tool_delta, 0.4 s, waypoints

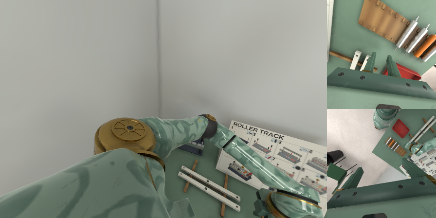R 362 87 -140, 0 100 0, -31 0 95, 110. L 354 562 125, 0 100 0, -30 0 -96, 31. Base. Head 72 32. Camera 1442, 0 53 85, 100 0 0

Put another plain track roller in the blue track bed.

R500500500500500500500 L562563514499500528500 B500500500 E500500
